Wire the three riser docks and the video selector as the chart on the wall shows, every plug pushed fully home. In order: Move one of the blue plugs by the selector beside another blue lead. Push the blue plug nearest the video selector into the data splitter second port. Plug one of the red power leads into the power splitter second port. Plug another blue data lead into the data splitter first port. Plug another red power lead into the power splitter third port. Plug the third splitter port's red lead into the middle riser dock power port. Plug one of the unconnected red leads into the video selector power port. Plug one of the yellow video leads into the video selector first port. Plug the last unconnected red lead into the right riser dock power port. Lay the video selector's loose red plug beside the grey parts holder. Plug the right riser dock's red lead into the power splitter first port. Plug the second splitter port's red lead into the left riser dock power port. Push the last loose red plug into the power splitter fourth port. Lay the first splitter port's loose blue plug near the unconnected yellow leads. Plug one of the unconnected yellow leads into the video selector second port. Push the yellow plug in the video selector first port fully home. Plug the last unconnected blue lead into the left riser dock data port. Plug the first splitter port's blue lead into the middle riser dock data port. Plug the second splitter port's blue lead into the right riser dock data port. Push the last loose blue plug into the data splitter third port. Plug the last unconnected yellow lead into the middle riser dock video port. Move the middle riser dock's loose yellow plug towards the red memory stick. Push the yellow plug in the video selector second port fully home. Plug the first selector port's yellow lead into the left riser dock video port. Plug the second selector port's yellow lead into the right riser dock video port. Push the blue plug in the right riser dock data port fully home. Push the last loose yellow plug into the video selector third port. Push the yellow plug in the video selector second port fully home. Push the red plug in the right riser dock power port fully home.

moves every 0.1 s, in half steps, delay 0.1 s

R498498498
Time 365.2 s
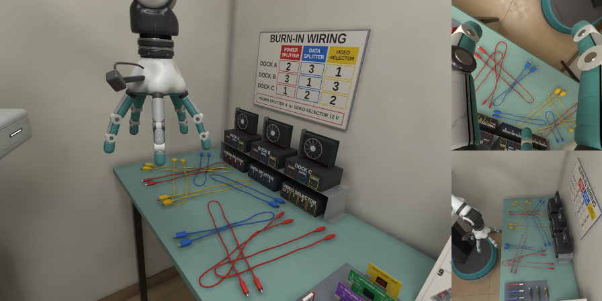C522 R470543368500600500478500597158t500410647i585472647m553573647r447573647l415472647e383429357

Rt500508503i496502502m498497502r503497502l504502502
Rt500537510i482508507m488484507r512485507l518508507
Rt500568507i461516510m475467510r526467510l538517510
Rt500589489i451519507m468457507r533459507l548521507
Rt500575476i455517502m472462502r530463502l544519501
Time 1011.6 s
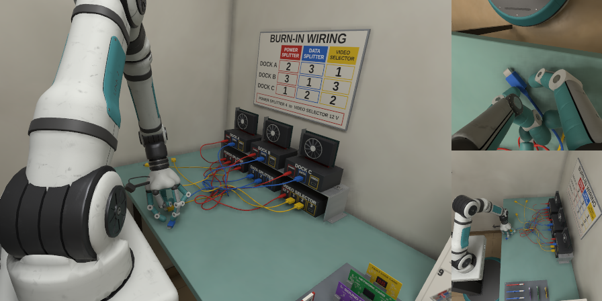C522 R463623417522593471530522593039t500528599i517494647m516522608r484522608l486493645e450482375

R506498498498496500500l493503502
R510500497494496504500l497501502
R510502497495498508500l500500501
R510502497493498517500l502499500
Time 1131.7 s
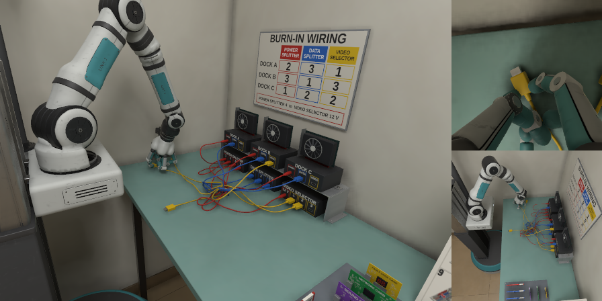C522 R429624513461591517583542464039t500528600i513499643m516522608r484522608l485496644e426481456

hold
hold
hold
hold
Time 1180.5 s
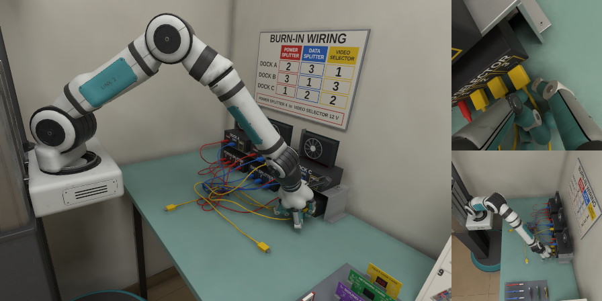C522 R570622428544584531431554453039t500528600i509502647m516522608r484522608l491502646e469498410

hold
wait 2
R500498502
R494498498
R488496495
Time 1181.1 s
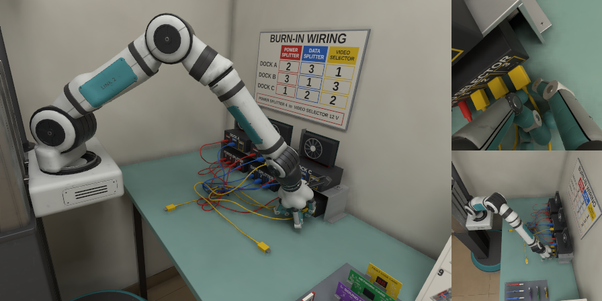C522 R569622428544584531431554452039t500528599i509501647m516522608r484522608l491502646e469497410

R485496491
R487496493
hold
hold
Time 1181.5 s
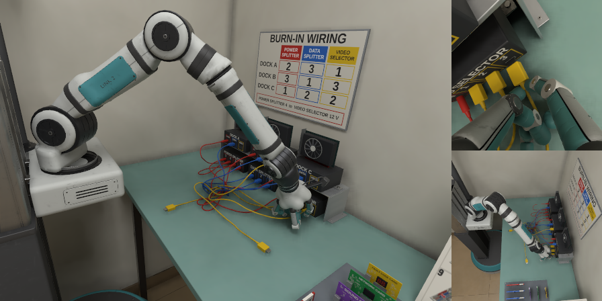C522 R567621426545584531431554452039t500528600i508497647m516522608r484522608l491498647e468496409

hold
hold
hold
hold
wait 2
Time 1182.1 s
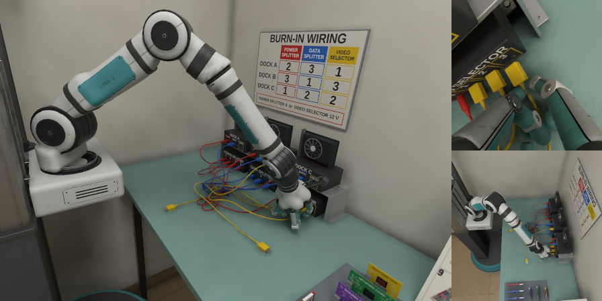C522 R567621426545584531431554452039t500528600i508497647m516522608r484522608l491498647e468496409

hold
hold
hold
hold
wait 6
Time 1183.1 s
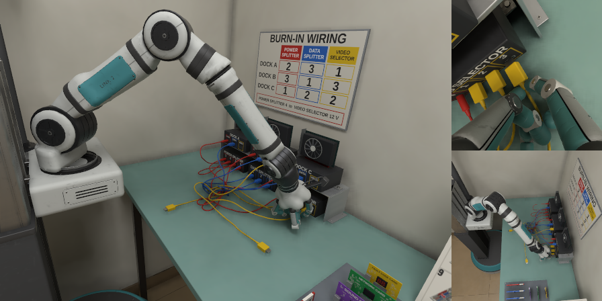C522 R567621426545584531431554452039t500528599i508497647m516522608r484522608l491498647e468496409

hold
hold
hold
hold
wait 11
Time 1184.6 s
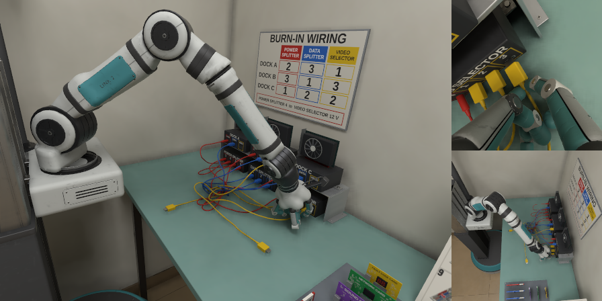C522 R567621426545584531431554452039t500528599i508497647m516522608r484522608l491498647e468496409

hold
hold
hold
hold
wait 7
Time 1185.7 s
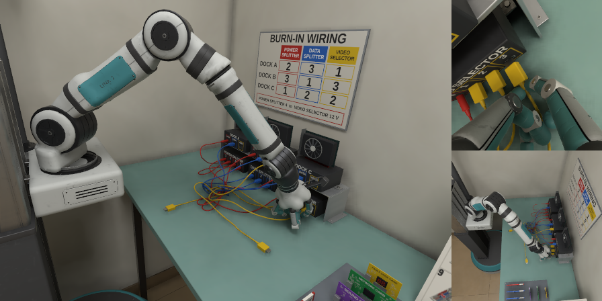C522 R567621426545584531431554452039t500528600i508497647m516522608r484522608l491498647e468496409

hold
hold
hold
hold
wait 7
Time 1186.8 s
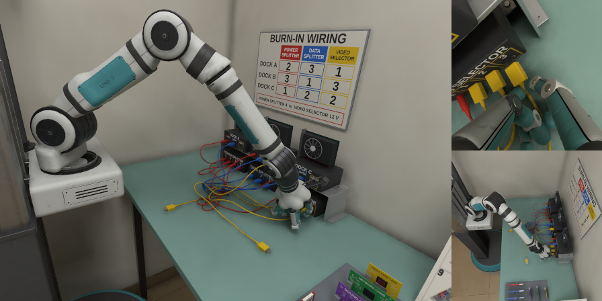C522 R567621426545584531431554452039t500528599i508497647m516522608r484522608l491498647e468496409

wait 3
R492488481
R485474461498500502500
R484448453498498502500
R487424459
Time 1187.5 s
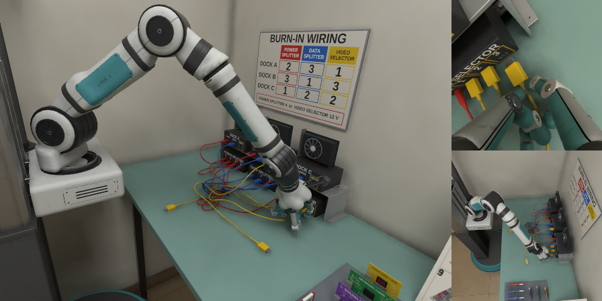C522 R565616420544585531431553452039t500528600i508497647m516522608r484522608l491498647e464492406

R486408479500498500500
R482406503502498498500
R474416528505504492500
R464428549511512483500
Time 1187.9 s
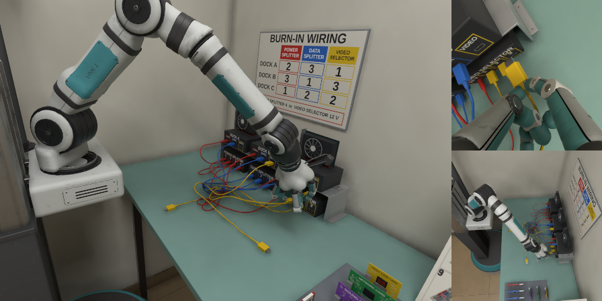C522 R562597420547582532432557453039t500528600i508497647m516522608r484522608l491498647e452482407

R453448566511512483500
R446468575509510487500
R442484579507510489500
R442490579503508492500
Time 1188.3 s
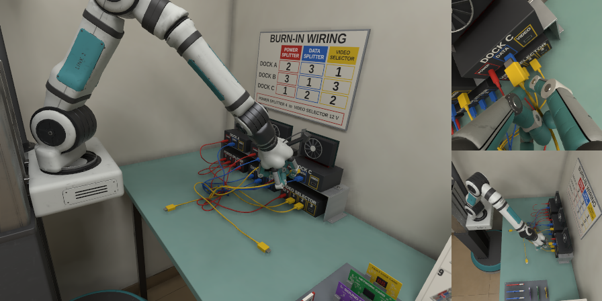C522 R551588436558575532435567463039t500528599i508497647m516522608r484522608l491498647e439473413

R440492579502506496500
R440494581500506498500
R442496581498504500500
R442498579498502502500
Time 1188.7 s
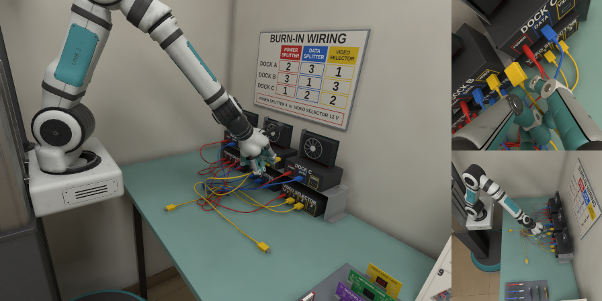C522 R538587454561574529435568465039t500528600i508497647m516522608r484522608l491498647e430470419

R444498579498502504500
R442500579498502506500
R442500581499502508500
R442502579499502508500
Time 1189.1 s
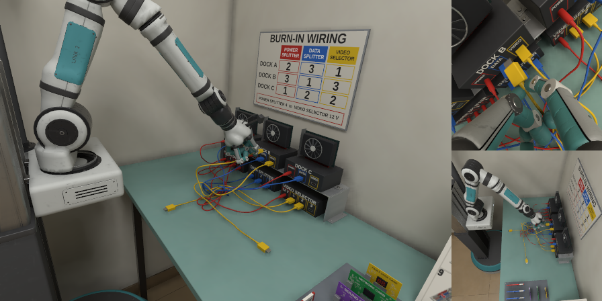C522 R526587471558577527432564465039t500528599i508497647m516522608r484522608l491498647e424468423

R444504579497500508500
R444506579497500510500
R446514579497500514500
R450522576497498516500
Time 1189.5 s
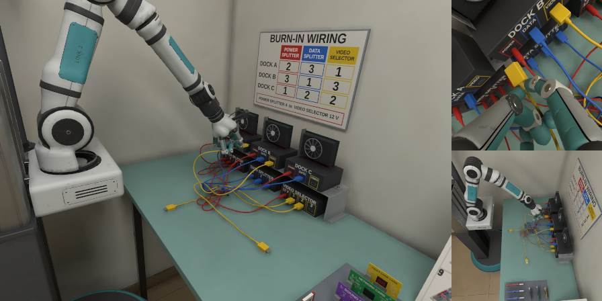C522 R514589489553582524427558464039t500528600i508497647m516522608r484522608l491498647e422469429

R463532569497490512500
R479538558498484506500
R493534541500488504500
R502524526500494502500
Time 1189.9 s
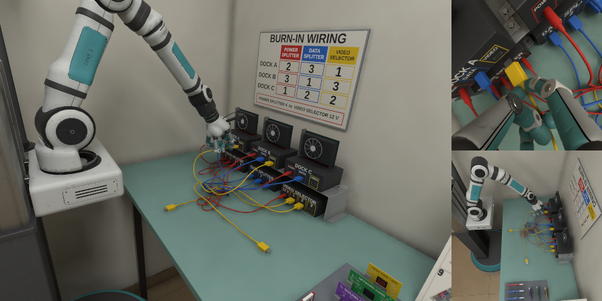C522 R509597503545585526426552457039t500528599i508497647m516522608r484522608l491498647e427472437

R505510512
hold
hold
hold
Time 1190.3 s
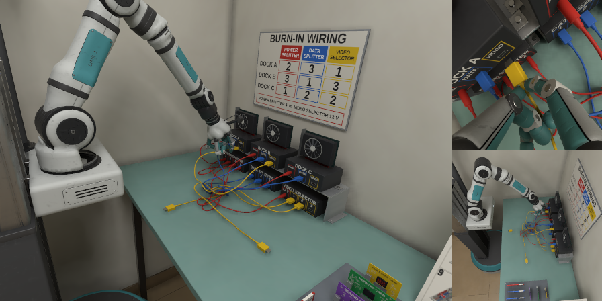C522 R509598504545585526426552457039t500528600i508497647m516522608r484522608l491498647e428473438

hold
hold
R502498496
hold
hold
R500498496
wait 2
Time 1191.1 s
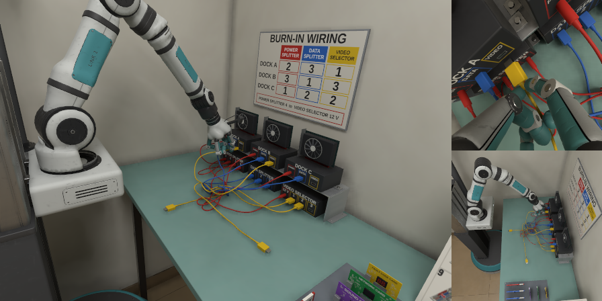C522 R510598504545585526426552457039t500528600i508497647m516522608r484522608l491498647e428473438

R500498496500500496500
R498498496503500492500
R496498494505498490500
R496500494507498491500
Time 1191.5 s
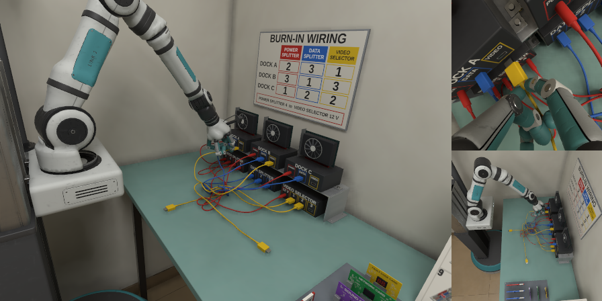C522 R509598504549583528429556457039t500528600i508497647m516522608r484522608l491498647e427473438

R498500496510498497500
R498498496512496503500
R498498494515496509500
R500498494517496513500
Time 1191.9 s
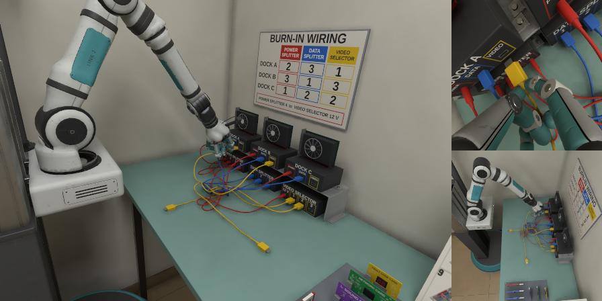C522 R509598503547581536429559460039t500528599i508497647m516522608r484522608l491498647e428472436

R504498496517496511500
R504498498513496511500
R502498500507496511500
R504496498503496512500
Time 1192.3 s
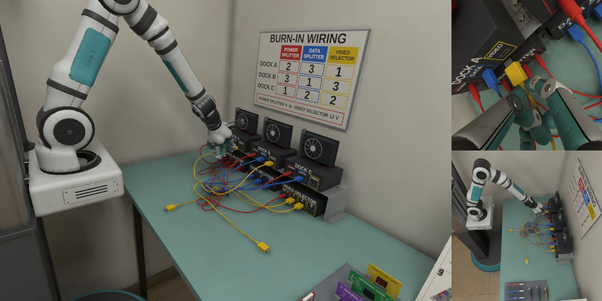C522 R509598504539580545426556464039t500528600i508497647m516522608r484522608l491498647e430473434

R504496500499496510500
R504498500493498511500
R502498498
hold
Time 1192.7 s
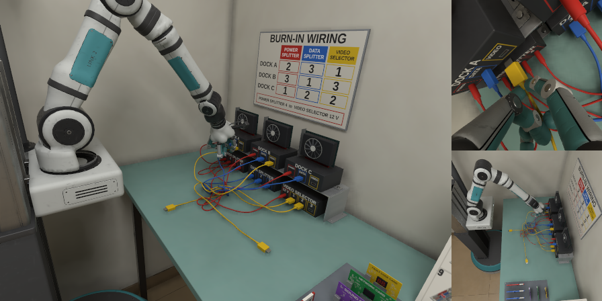C522 R510598504532584543422550461039t500528599i508497647m516522608r484522608l491498647e431473435

hold
R504498500
R506498502502500500500
R506498502
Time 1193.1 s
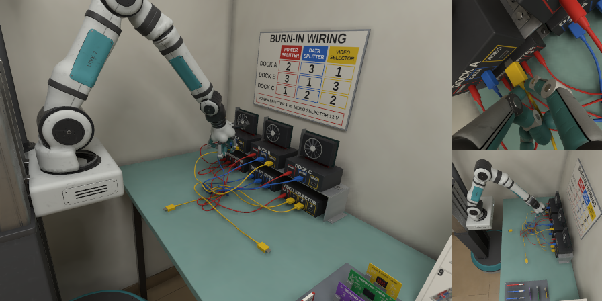C522 R511598504532584544422550461039t500528600i508497647m516522608r484522608l491498647e432474435

R506498504502500500500
R508498503
R506498502
R506498502
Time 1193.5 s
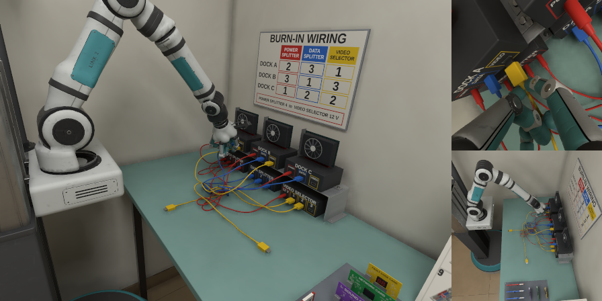C522 R512598505532584544422550462039t500528599i508497647m516522608r484522608l491498647e433474436

R506498502
hold
hold
hold
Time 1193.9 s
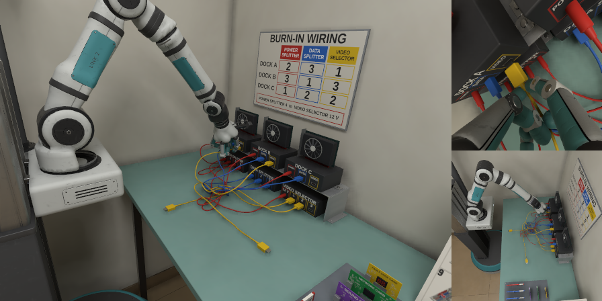C522 R513598506532584544422550462039t500528600i508498647m516522608r484522608l491499647e434474436

R502496502
R504496502
R506496502
R506498504
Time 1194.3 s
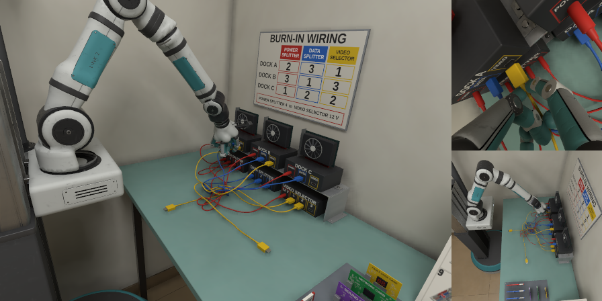C522 R513598506532584544422550462039t500528599i508499647m516522608r484522608l491500646e434475436

R506498504497498492500
R504498504495496486500
R504496502
hold
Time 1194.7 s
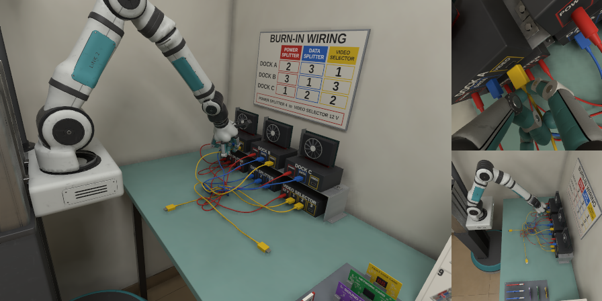C522 R514598507536583543426553459039t500528600i508501647m516522608r484522608l491501646e433475437

R504496502500500498500
hold
R504498502
hold
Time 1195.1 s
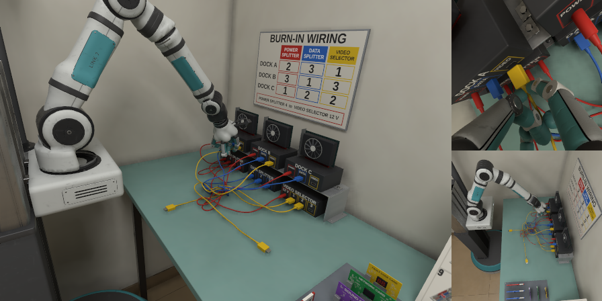C522 R514598507536583542426553459039t500528600i508501647m516522608r484522608l491501646e433475437

hold
R504498502495498492500
R504496504493496489500
R504496504497498490500
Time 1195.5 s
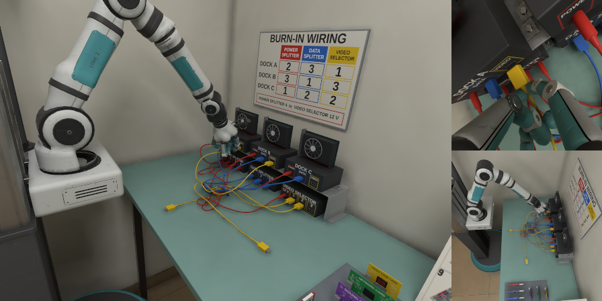C522 R514598507539583541429555456039t500528599i508501647m516522608r484522608l491502646e432474437

hold
hold
hold
R507498507
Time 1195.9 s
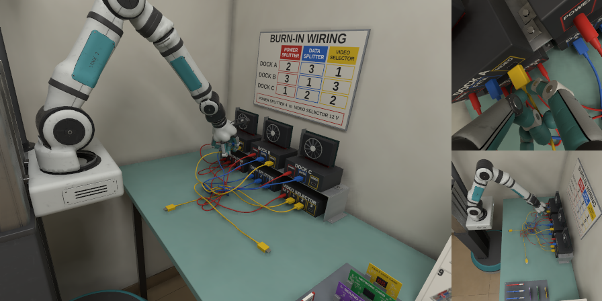C522 R514598507540582540430556456039t500528600i508501646m516522608r484522608l491502646e432474437

R509498511
R513498511
R515496511l507494498
R517496511l511489496
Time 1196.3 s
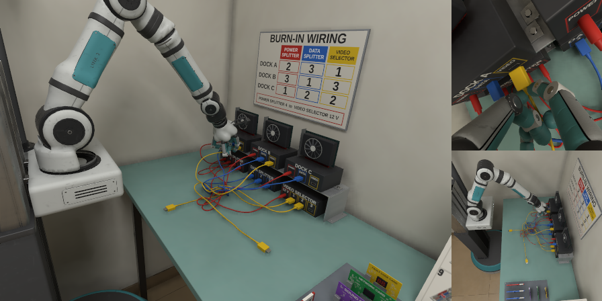C522 R515599508540582540430556456039t500528599i508505645m516522608r484522608l491505645e433475438

R519494513l513489494
R519494513l517490492
R521492512l519491490
Rl521492488
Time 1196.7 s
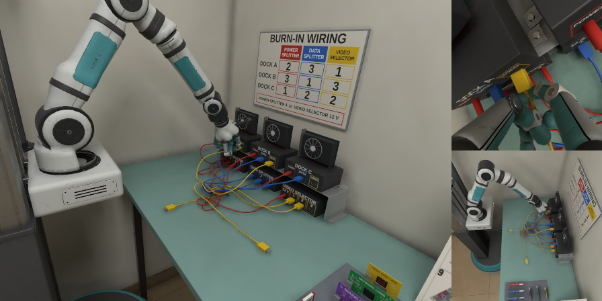C522 R516598509540583540430555455039t500528600i507508644m516522608r484522608l490506645e434476439

hold
R515496509
hold
hold
R515494507
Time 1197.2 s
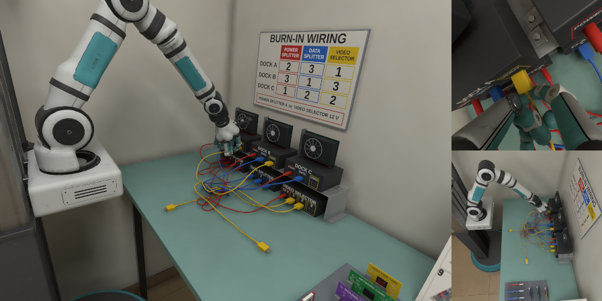C522 R516598509540583540430555455039t500528599i507509644m516522608r484522608l490507644e434476439

R514492505
R519492509
R523494510
R521494510
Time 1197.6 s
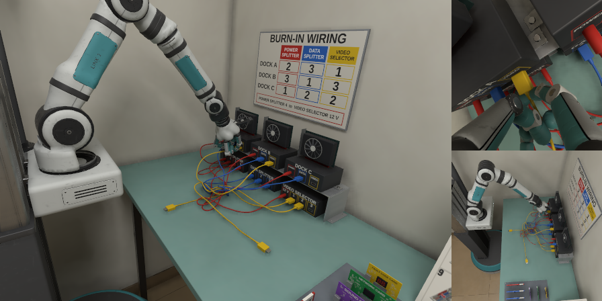C522 R517598509539583540430555455039t500528600i507511643m516522608r484522608l490509644e435476439

hold
Rl517490492
hold
R515496509
R502498500
R491498491
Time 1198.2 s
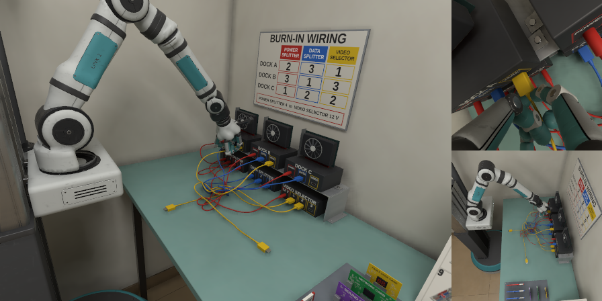C522 R517598509540583540430555455039t500528599i507511643m516522608r484522608l490510643e434476439

R491498493
R498498498
Ri486497493l518496490
Rl518495490
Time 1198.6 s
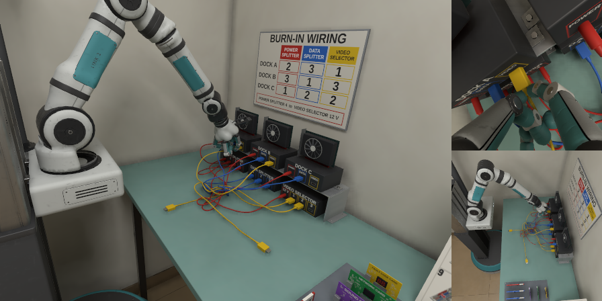C522 R516598508540582540430556456039t500528600i507504645m516522608r484522608l490503645e433475438

R502496500500500500500
R500498498l518494490
hold
hold
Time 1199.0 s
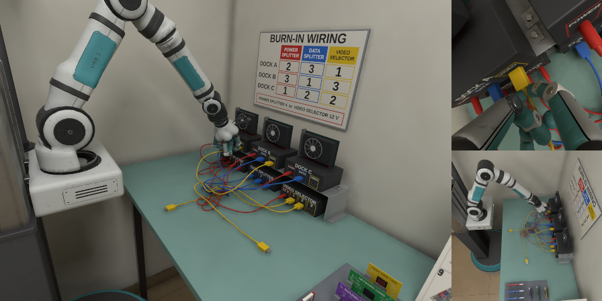C522 R515598508540582540430556456039t500528599i507503645m516522608r484522608l490502646e433475438

hold
Ri509497501l491497501
hold
Ri509497501l491497500
Ri509497500l491496500
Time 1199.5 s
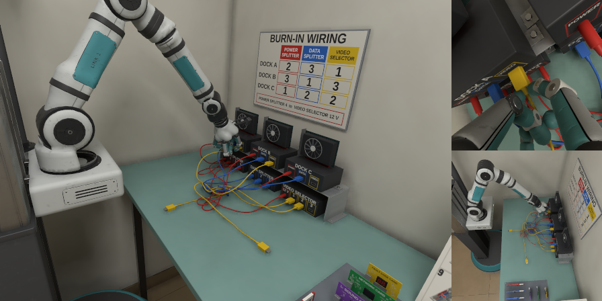C522 R516598508540582540430556456039t500528600i512502645m516522608r484522608l485501645e433475438

R498498498i509496500l491496500
Ri508496501l495497501
Ri503496502l499497501
Ri499497501l502497501
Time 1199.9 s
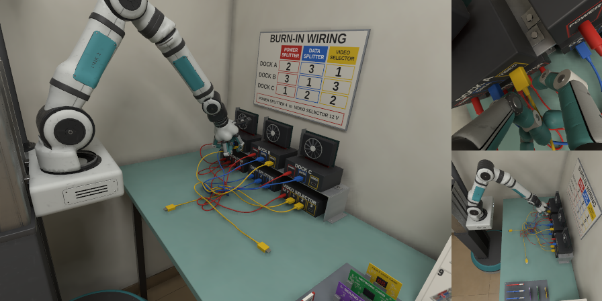C522 R516598508540582540430556456039t500528599i522497646m516522608r484522608l476496646e433475438

Ri497498500
hold
Ri499499500l501499500
hold
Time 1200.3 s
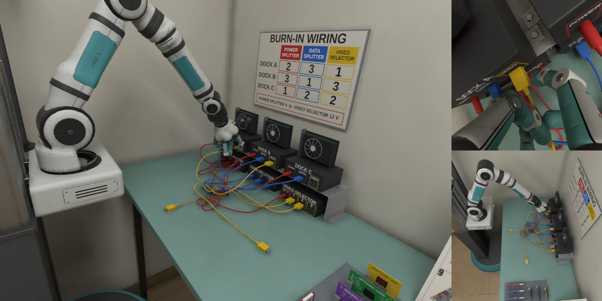C522 R516598508540582540430556456039t500528600i520495646m516522608r484522608l478494646e433475438

R496496496502502500500
R483478489510518495500
R468458478517532493500
R462456471518530495500
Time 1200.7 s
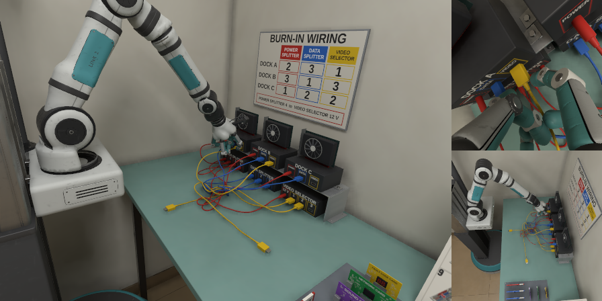C522 R512593506548578540427561469039t500528599i520494647m516522608r484522608l479493646e427472435

R463468469516522497500
R466476471514518495500
R466474471514516495500
R459476465514522497500
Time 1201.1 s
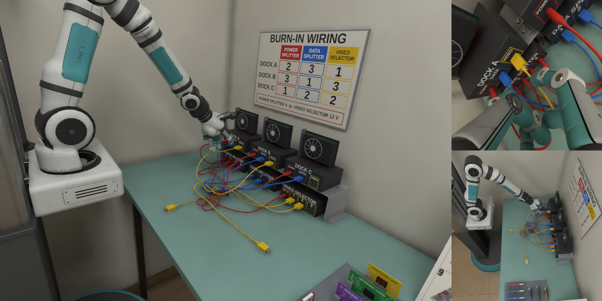C522 R504587500557572540426566487039t500528600i520494647m516522608r484522608l479493646e417467428

R454484457514532497500
R456492455512538495500
R460500457508540495500
R467504459502540498500
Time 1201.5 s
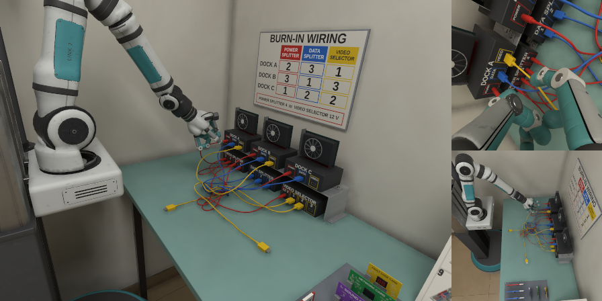C522 R495585491568567530428568513039t500528599i520494647m516522608r484522608l479493646e409465423

R473506460498542500500
R475508462494544502500
R477508464492544505500
R479508464491548509500
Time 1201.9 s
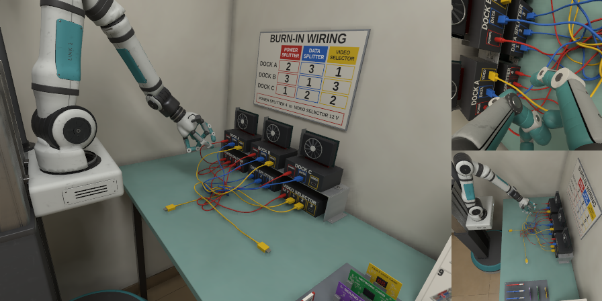C522 R489586482573568504435568533039t500528600i520494647m516522608r484522608l479493646e408465425

R481508465491552513500
R483510467489556517500
R487512467490562521500
R489514467492566529500
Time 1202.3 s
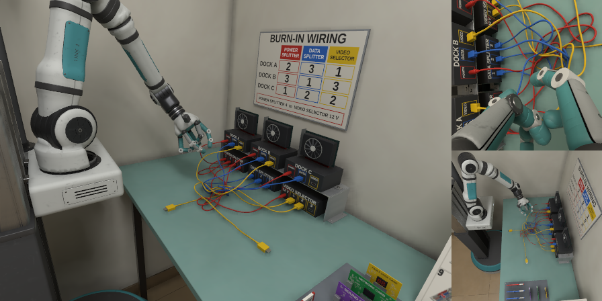C522 R484589473559575470446564554039t500528600i520494647m516522608r484522608l479493646e412467432

R491516467495570535500
R491518467498568528500
R491520465503564516500
R491522463506560506500
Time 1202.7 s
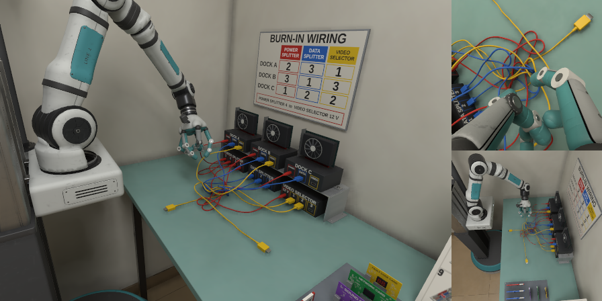C522 R481593466522583449468555577039t500528599i520494647m516522608r484522608l479493646e421471439

R491524461506558502500
R491526461506558502500
R489528461508558501500
R489528459508558499500
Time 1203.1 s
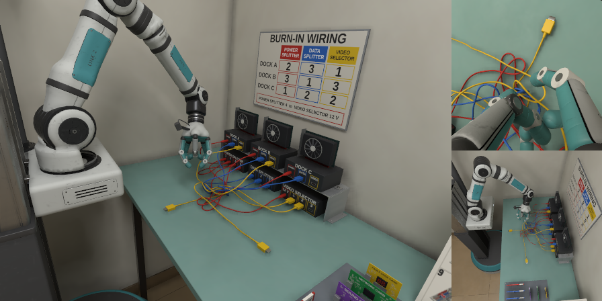C522 R477599458498586449504551586039t500528600i520494647m516522608r484522608l479493646e427473439

R489528459508558499500
R489530457508558499500
R489530457508558497500
R489528461506554496500
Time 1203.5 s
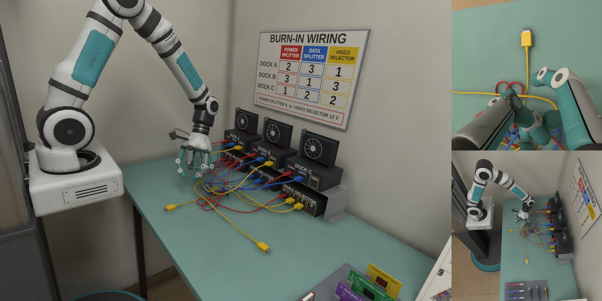C522 R474606449478589459542546578039t500528599i520494647m516522608r484522608l479493646e433474435

R489526463506548496500
R491520469506540498500
R492514477504528498500
R495508486502516498500
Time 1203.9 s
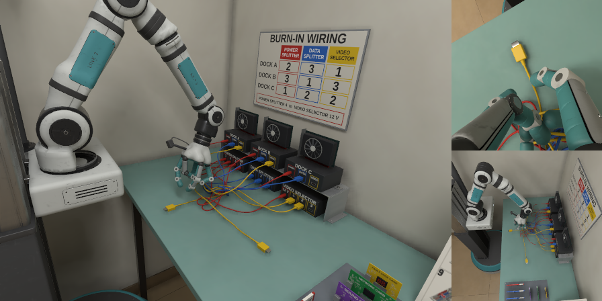C522 R472611443470591471565542563039t500528600i520494647m516522608r484522608l479493646e436474432

hold
hold
R500498498500500500500i502499500l498499500
Ri504498500
hold
